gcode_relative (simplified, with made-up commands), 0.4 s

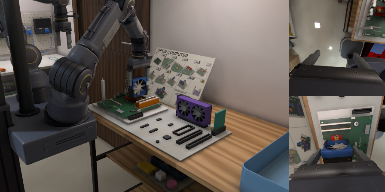R 531 -1 908, 0 1 -100, -100 2 0, 102. L 315 348 1073, 0 0 -100, 0 -100 0, 110. Base. Camera -345 -1014 1315, 63 70 -34, 74 -67 0

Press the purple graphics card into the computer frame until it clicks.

T1 G91 G1 X0.1 Y1.2 Z0.1
